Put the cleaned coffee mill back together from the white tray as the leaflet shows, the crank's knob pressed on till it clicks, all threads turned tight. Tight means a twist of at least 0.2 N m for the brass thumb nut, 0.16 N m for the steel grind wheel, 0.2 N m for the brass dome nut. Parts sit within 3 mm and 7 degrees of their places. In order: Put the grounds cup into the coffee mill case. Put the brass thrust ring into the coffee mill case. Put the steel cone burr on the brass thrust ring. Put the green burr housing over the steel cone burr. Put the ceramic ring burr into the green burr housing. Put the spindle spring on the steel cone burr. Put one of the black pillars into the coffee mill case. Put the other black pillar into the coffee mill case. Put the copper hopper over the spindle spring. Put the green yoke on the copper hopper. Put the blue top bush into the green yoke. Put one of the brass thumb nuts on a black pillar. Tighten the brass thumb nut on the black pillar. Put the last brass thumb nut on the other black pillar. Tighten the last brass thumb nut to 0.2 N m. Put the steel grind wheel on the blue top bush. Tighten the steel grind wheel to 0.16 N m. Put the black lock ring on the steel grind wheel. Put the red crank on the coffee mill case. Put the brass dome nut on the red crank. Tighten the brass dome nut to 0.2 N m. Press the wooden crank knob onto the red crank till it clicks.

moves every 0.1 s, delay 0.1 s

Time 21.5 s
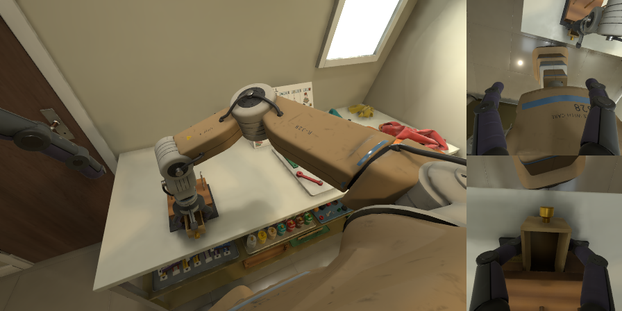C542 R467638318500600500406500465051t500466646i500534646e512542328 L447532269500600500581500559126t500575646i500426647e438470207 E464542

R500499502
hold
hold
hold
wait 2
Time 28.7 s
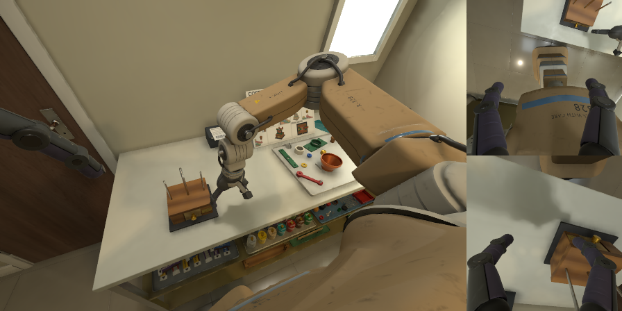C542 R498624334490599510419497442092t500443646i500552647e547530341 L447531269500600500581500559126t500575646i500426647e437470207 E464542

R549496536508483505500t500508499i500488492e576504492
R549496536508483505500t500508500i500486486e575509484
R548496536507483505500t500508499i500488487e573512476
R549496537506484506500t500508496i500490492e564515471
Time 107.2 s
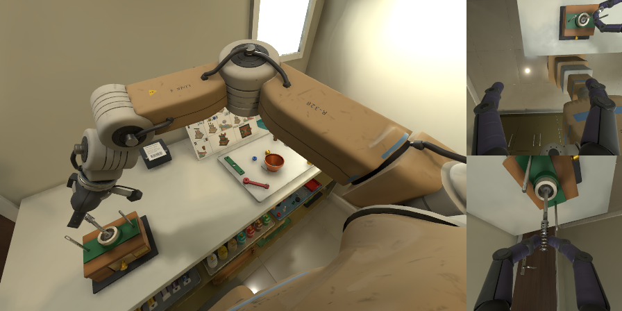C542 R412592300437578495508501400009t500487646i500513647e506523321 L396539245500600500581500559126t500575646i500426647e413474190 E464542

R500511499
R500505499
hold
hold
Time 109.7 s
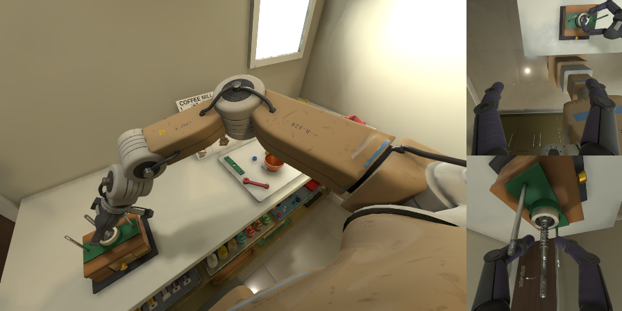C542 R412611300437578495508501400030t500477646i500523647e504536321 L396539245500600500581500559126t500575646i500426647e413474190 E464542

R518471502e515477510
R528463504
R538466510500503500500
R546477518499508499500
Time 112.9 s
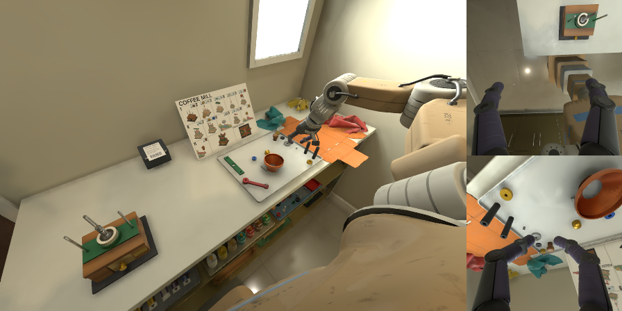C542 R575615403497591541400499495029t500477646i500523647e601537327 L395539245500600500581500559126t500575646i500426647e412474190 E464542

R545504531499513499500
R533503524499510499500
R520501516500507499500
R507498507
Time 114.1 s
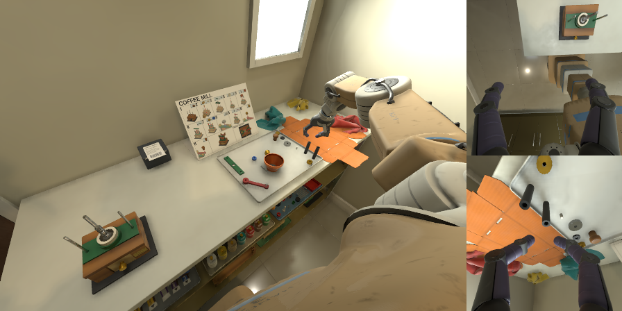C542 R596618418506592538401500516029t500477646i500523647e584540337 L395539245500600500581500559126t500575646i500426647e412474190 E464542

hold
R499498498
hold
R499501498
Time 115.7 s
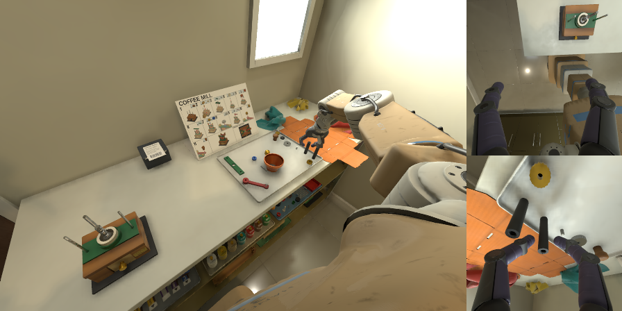C542 R596632417506592538401500516029t500477646i500523647e581549338 L395539245500600500581500559126t500575646i500426647e412474190 E464542

hold
R500497498
R501497498
hold
R500497497
hold
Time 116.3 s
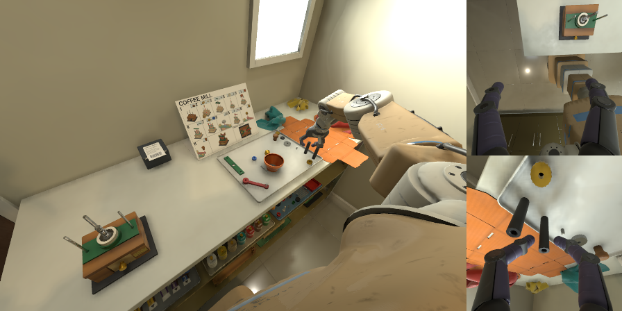C542 R596632417506592538401500516029t500477646i500523647e581549338 L395539245500600500581500559126t500575646i500426647e412474190 E464542

Rt500502500i500497500
Rt500512500i500488500
Rt500504499i500494498
Rt500501500i500498500
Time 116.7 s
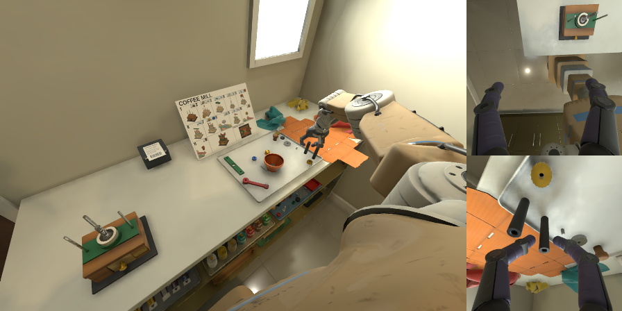C542 R596632417506592538401500516023t500480646i500520647e582548337 L395539245500600500581500559126t500575646i500426647e412474190 E464542

Rt500505500i500495500
Rt500504501i500497501
Rt500505500i500495500
Rt500504498i500493497
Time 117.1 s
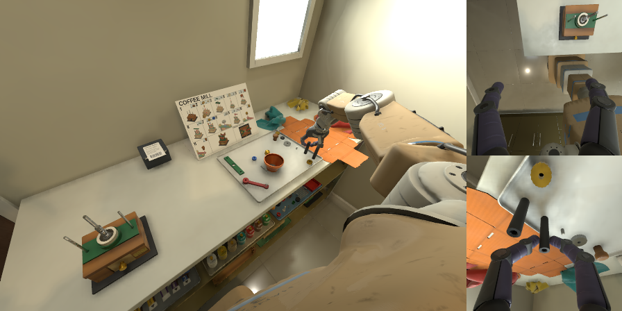C542 R596632417506592538401500516013t500485647i500515647e582548337 L395539245500600500581500559126t500575646i500426647e412474190 E464542

Rt500510495i500484493
Rt500515492i500476488
Rt500515493
R499491498t500515493i500477489
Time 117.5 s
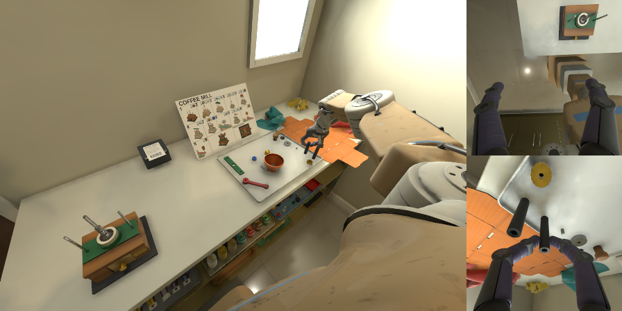C542 R596632417506592538401500516010t500487646i500513646e582548337 L395539245500600500581500559126t500575646i500426647e412474190 E464542

R499482498
R496473495500499499500
R491467491500498499500t500510496i500484493
R476471482500496500500t500506498i500490496
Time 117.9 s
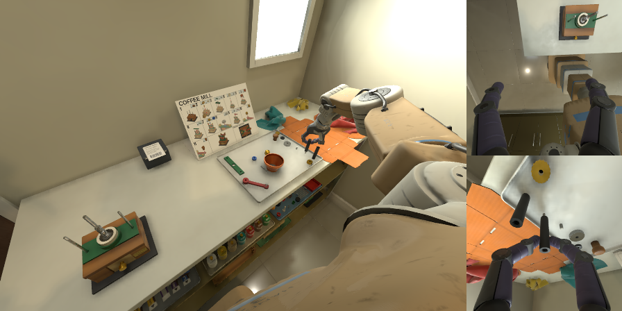C542 R595626417506592538401500516009t500487645i500513646e584544337 L395539245500600500581500559126t500575646i500426647e412474190 E464542

R459479472500493500500t500507497i500488495
R449485467500492500500t500510496i500485494
R446487465500491500500t500512495i500483493
R445487465499491501500t500513494i500481491e503493497
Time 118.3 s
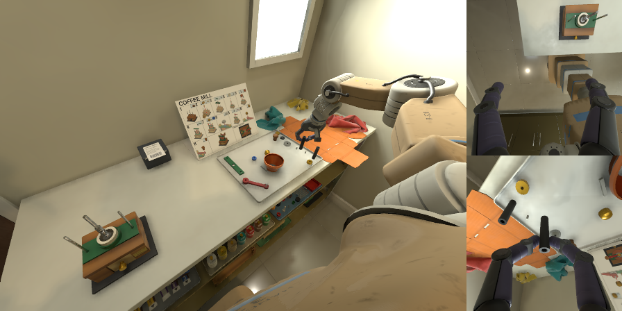C542 R580617407504592539400501507010t500486646i500513646e596538331 L395539245500600500581500559126t500575646i500426647e412474190 E464542

R446487465499491501500t500515494i500478490e498492501
R446487464499491501500t500516493i500477489e492492505
R445488464499491500500
R445488465499491500500t500515493
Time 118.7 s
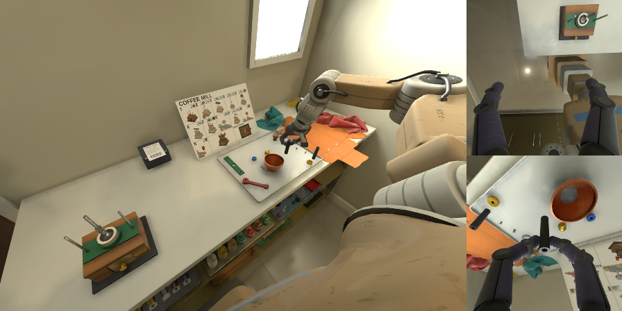C542 R558612394498592540400500494009t500487646i500513646e597535330 L395539245500600500581500559126t500575646i500426647e412474190 E464542

R445488465499491500500
R446488465498492501500
R446488464498492501500e464483514
R444487463499492500500e458476513
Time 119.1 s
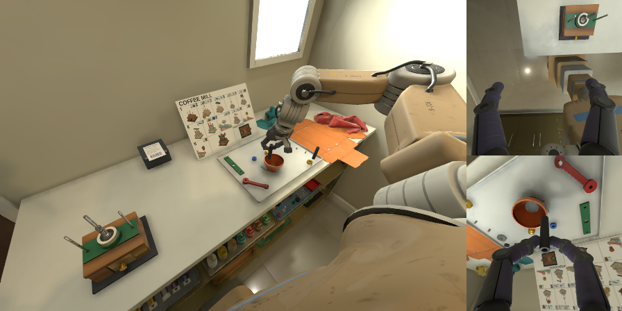C542 R536608380493592539402501482009t500487646i500513646e588531334 L395539245500600500581500559126t500575646i500426647e412474190 E464542

R445487464499492500500e453473510
R445487465499492500500e450472506
R446487465499493500500i500478489e448477503
R448487465499493500500t500513494i500480491e448477498
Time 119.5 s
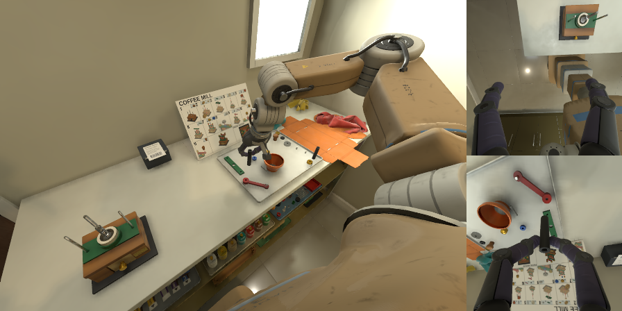C542 R513602366489592538404501471009t500487646i500513646e570520339 L395539245500600500581500559126t500575646i500426647e412474190 E464542

R447487466499493501500t500508497i500487495e447479494
R456489472500494501500t500506497i500489496e457484492
R466491477500495501500
R481494486t500507497i500489496
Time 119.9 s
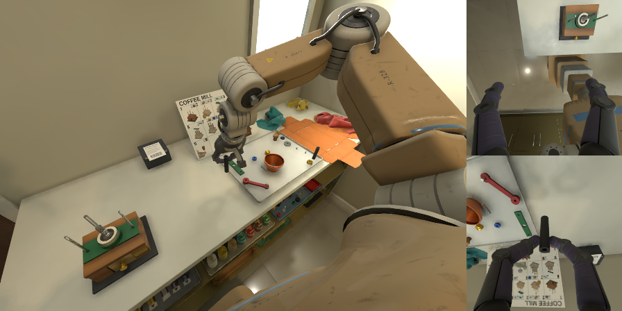C542 R492598353486592536407500462010t500486646i500513646e549512337 L395539245500600500581500559126t500575646i500426647e413474190 E464542

R493497494499498500500i500490496
hold
hold
hold
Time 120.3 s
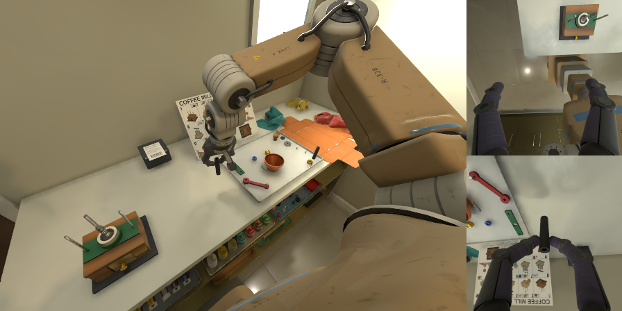C542 R486597349485592535409500459010t500486646i500513646e544511335 L395539245500600500581500559126t500575646i500426647e413474190 E464542

hold
R501499500
R502500501
hold
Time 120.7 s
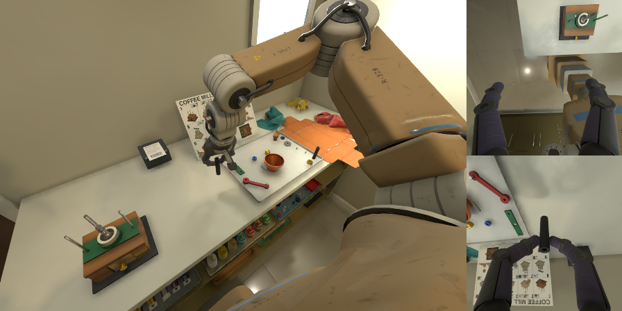C542 R486597349484592535409500459010t500486646i500513646e544511336 L395539245500600500581500559126t500575646i500426647e413474190 E464542

hold
hold
B500501500
B500508500
B500520500
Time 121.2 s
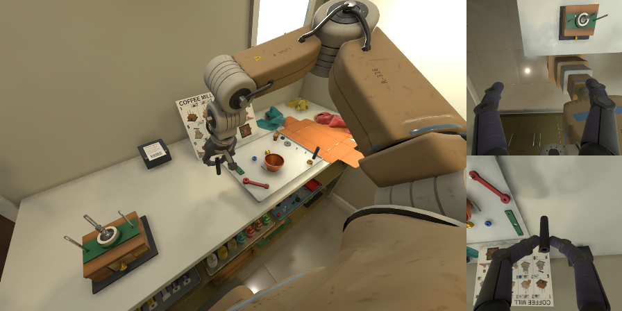C542 R487597350484592535409500459010t500486646i500513646e545511336 L395539245500600500581500559126t500575646i500426647e413474190 E464542

B500534500
B500545499
B500555499
B500561500
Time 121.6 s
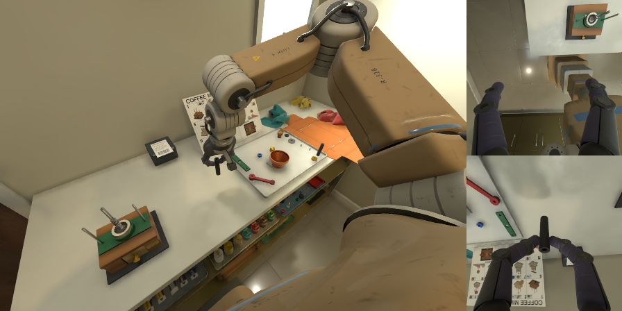C542 R486597349484592535409500459010t500486646i500513646e543511335 L395539244500600500581500559126t500575646i500426647e411474189 E464542

B500565500
B500565499
B500561499
B500555500
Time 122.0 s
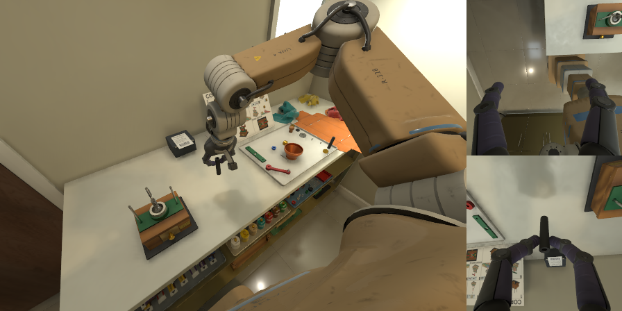C542 R487597350484592535409500459010t500486646i500513646e545511336 L396539245500600500581500559126t500575646i500426647e413474190 E464542

B500547500
B500535500
B500521500
B500509500
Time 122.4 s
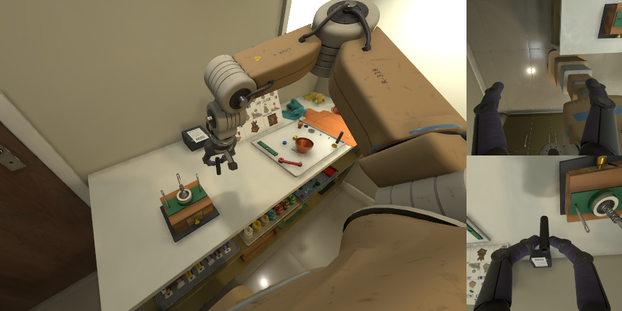C542 R487597350485592535409501459010t500486646i500513646e546511337 L396539245500600500581500559126t500575646i500426647e414474191 E464542

hold
hold
hold
hold
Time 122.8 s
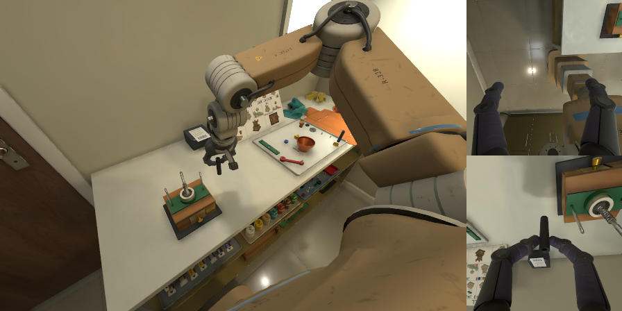C542 R487597350484592535409500459010t500486646i500513646e545511336 L396539245500600500581500559126t500575646i500426647e412474190 E464542

hold
hold
hold
R493493487500498500500
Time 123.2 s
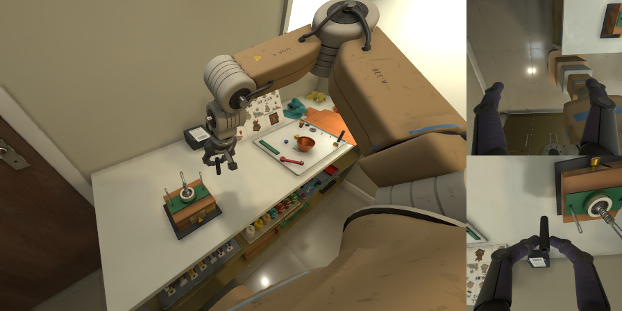C542 R487597350484592535409500459010t500486646i500513646e545511336 L395539245500600500581500559126t500575646i500426647e413474190 E464542

R484487473500496500500e480485488
R474481460500495500500e471476480
R467477455500494501500e466477476
R458475459500493501500e463482474
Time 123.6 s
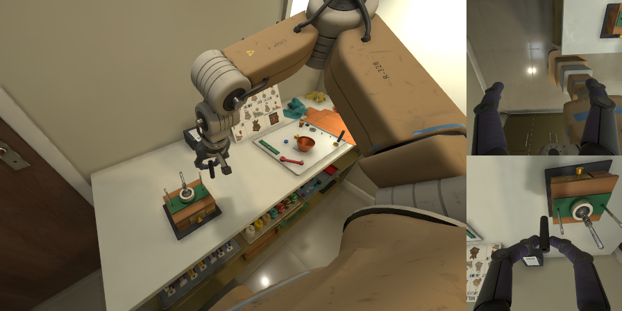C542 R480593340483592534411500455010t500486646i500513646e538505331 L395539245500600500581500559126t500575646i500426647e413474190 E464542

R452475470500493500500t500508497i500488495
R446475481499493500500t500509497i500487495
R446478489499494500500
R461494495500495501500t500510496i500486494
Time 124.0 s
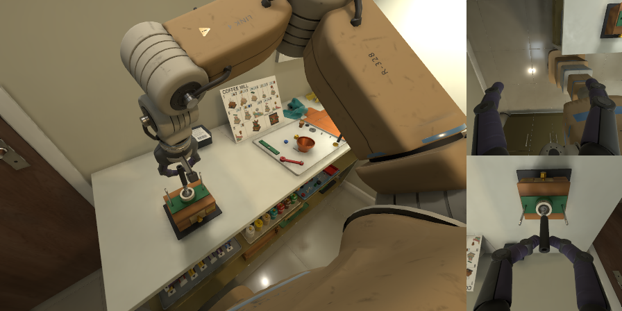C542 R461583327480592532416500446010t500486646i500513646e522499320 L395539245500600500581500559126t500575646i500426647e413474191 E464542

R478510498t500511496i500483493
R492512500t500513495i500481492
R499505500t500511496i500483493
Rt500507497i500490496
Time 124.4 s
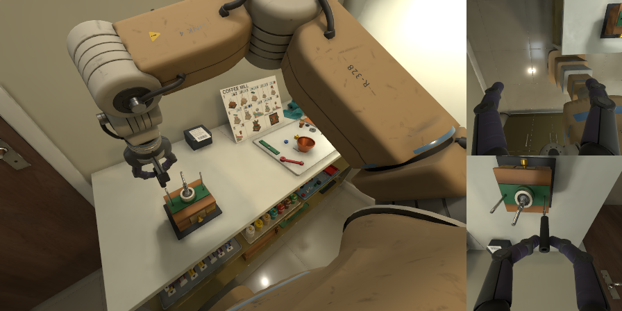C542 R449584326478592531418500443010t500487646i500513646e514502316 L396539245500600500581500559126t500575646i500426647e413474190 E464542

hold
R502500500
R502504500
R502509500
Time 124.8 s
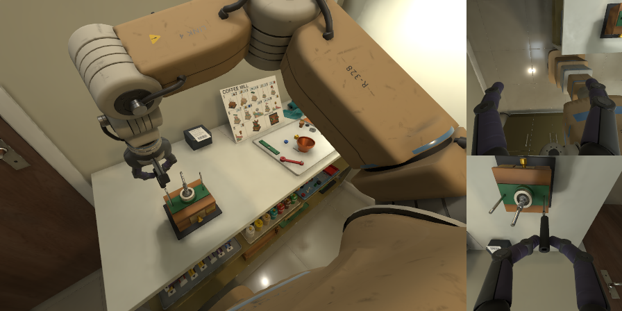C542 R448585326478592531418500443010t500486646i500513646e514503316 L396539245500600500581500559126t500575646i500426647e413474190 E464542

R502510500
R502507500
hold
R502500499
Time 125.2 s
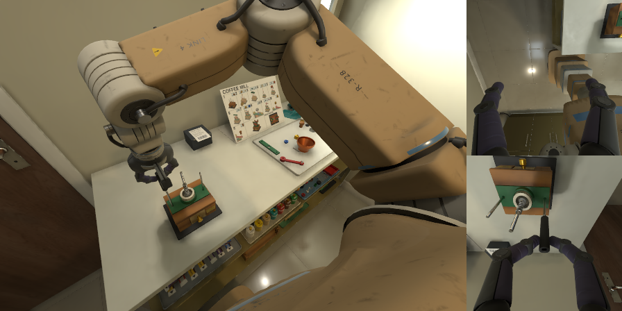C542 R449588326478592532418500443010t500486646i500513646e513505317 L395539245500600500581500559126t500575646i500426647e413474190 E464542

hold
hold
R501511500
R501524500e494513503
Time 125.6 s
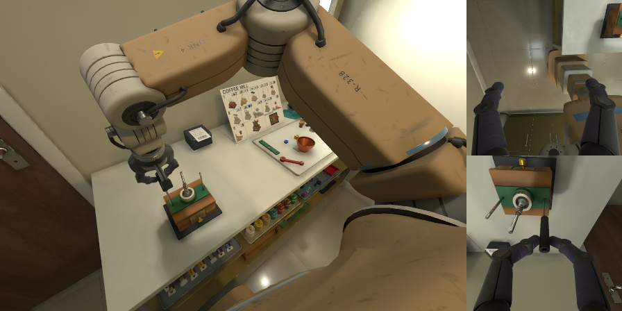C542 R449589326477592532418499443010t500486646i500513646e513505317 L396539245500600500581500559126t500575646i500426647e413474190 E464542

R502533500e492518504
R502535499
R502533499
R502528499
